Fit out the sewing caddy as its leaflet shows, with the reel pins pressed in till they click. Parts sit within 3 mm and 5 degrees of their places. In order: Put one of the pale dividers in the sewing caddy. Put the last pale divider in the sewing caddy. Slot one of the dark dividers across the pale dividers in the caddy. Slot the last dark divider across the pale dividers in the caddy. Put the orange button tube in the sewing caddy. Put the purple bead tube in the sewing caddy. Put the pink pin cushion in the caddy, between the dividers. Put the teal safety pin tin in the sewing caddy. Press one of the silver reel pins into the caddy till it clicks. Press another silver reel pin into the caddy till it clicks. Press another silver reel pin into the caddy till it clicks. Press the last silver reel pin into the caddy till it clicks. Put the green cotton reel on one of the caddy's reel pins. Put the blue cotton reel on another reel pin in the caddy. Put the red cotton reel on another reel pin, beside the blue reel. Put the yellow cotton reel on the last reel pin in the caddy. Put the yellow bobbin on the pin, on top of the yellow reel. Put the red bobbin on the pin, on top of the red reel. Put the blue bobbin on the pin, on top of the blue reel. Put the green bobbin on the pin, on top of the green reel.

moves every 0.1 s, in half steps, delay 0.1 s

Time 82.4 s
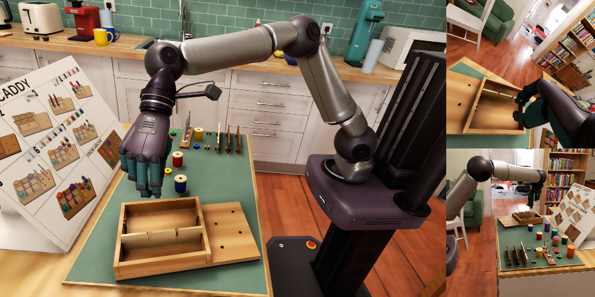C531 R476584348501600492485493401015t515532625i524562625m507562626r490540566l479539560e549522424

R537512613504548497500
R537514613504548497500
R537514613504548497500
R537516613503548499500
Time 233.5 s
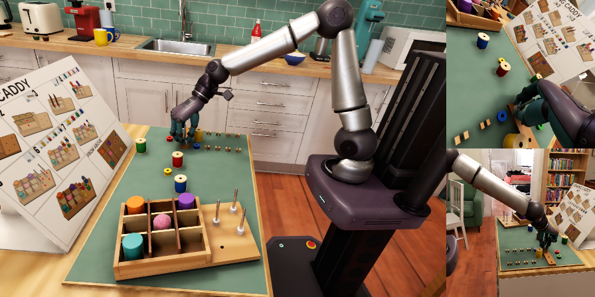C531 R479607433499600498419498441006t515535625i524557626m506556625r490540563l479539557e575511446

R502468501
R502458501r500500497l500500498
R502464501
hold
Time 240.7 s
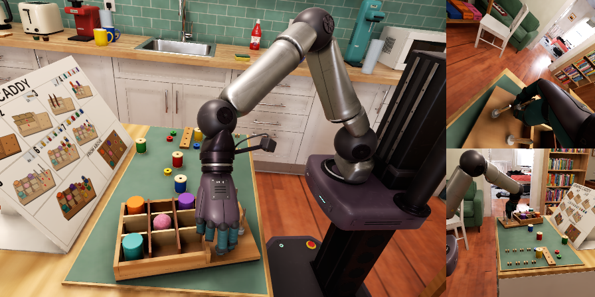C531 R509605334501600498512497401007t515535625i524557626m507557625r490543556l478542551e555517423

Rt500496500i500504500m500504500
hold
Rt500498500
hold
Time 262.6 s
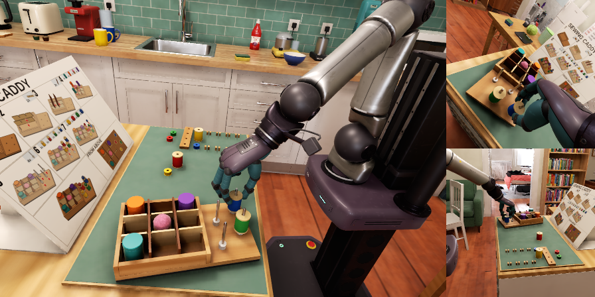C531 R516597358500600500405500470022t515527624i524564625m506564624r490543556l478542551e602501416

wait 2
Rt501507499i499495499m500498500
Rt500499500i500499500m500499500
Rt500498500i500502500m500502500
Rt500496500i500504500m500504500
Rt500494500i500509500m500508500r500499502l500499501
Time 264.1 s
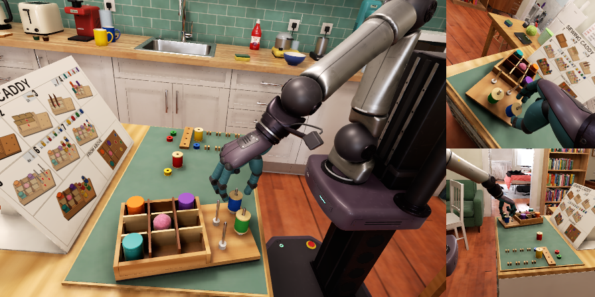C531 R516592359500600500405500470038t515520624i524574626m506573625r490540563l479539559e604501417

R456444556500504500500r500500502
R433468582500506500500r500500502
R420494598500506500500
R416514607500508500500
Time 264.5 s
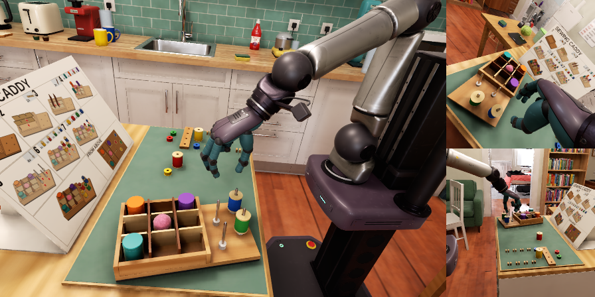C531 R508584368500600500404500472038t515520624i524574626m506573625r490540566l478539560e607501418

R415526609
R415532609500508500500
R415536609
R417536605500508500500
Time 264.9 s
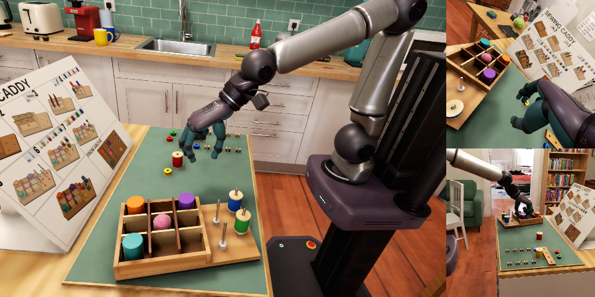C531 R494588385501600500403501476038t515520624i524574626m506573625r490540566l478539560e599501417

R420536603501508503500
R430530589
R442526575501506503500
R459518555
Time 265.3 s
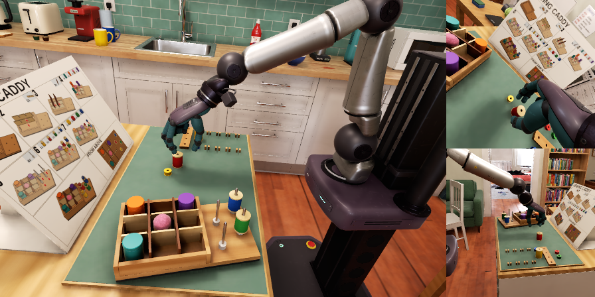C531 R481594400500600500402500479038t515520624i524574626m506573625r490540566l478539560e587503418

R479510532
hold
R500500504500500500500
hold
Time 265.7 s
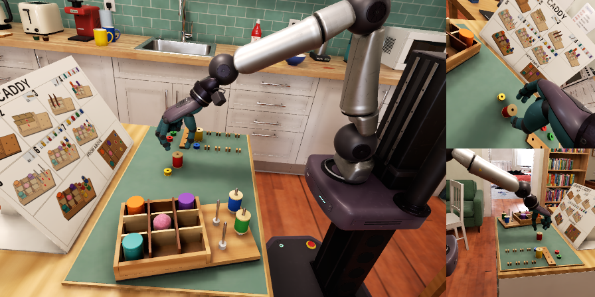C531 R477596406500600500402500480038t515520624i524574626m506573625r490540566l478539560e582504420

hold
R503512499t500498500i500502500m501502501
R503524499
R503534499
R502534501m500501500
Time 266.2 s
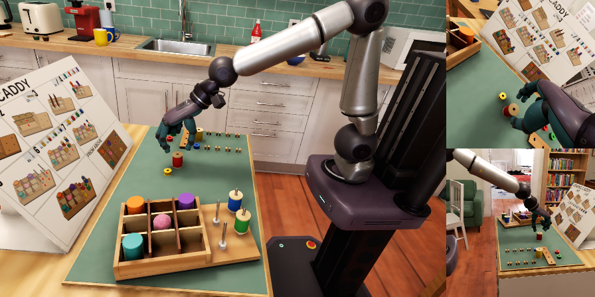C531 R477598406500600500402500480041t515519624i524575626m507575626r490540566l478539560e581505420

R502530501
R502524501
R502516501
hold
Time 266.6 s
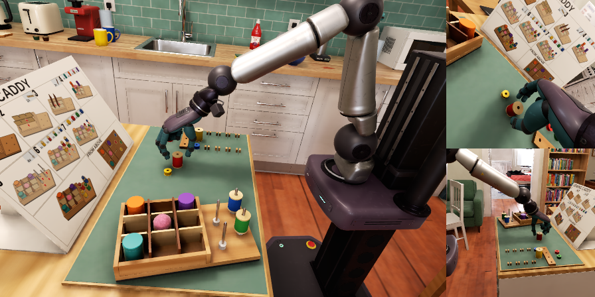C531 R477603406500600500402500480042t515519624i524575626m507575626r490540566l478539560e579505420

hold
hold
Rt500505500i500494500m500495500
hold
Rt500505500i500494500m500494500
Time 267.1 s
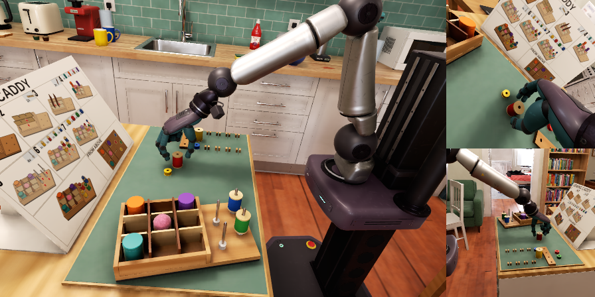C531 R477604406500600500402500480040t515519624i524574626m507575626r490540566l478539560e578506420

Rt500504500i500493500m500494500
Rt500504500i500494500m500494500
Rt500504500i500493500m500494500
Rt500499500i500498500m500494500
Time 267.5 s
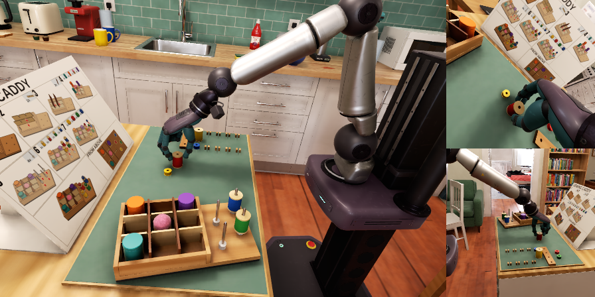C531 R477604406500600500402500480026t515525624i524566626m507567626r490540566l478539560e578506420

Rt500503499i500497499m500498499
Rt501510498i499495498m500497498r500501498l501500498
Rt501516497i499494498m500497498r500500497
R502496501t501512497i499495498l501500497
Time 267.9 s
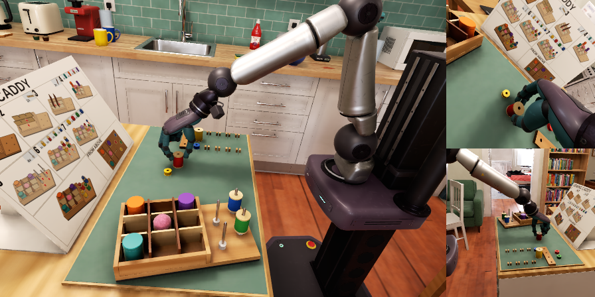C531 R477604406500600500402500480024t515524624i524564626m507564625r490540566l479539560e578506420

R503486499t501511497i499494498m499495498r500500497l501500497
R504472497r500500497
R509460487t502511498r500500497l501500497
R517452473500502500500i499493498r500500497
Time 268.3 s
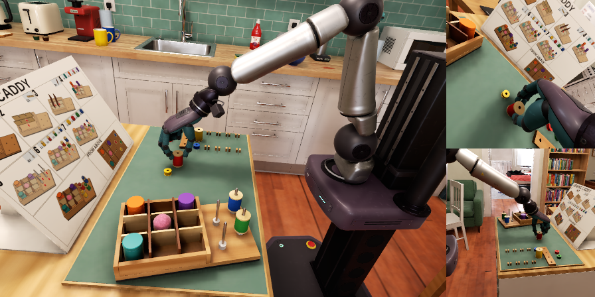C531 R477602405500600500402500480023t515526624i524564625m506564625r490540562l479539556e579505420

R527452453t502512497l500500498
R534454436500502500500r500501497l500500498
R543458419500502500500l500501498
R550460406500504500500i499492498m500494498
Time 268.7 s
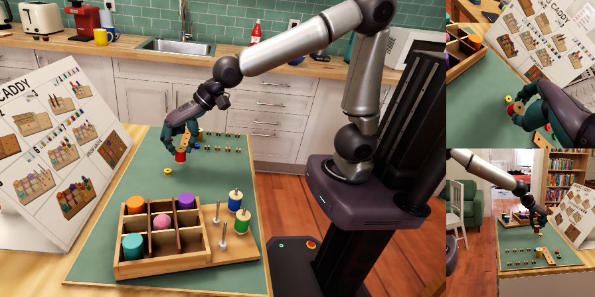C531 R480595399500600500402500481023t515526624i524564625m506564625r490540559l479539553e585503417

R557460397t501513497r499501499l500501499
R559458393500504500500l500501499
R560458392t502515496i498492498m500494498r500501499
R559456389500504500500r500501499l500501499
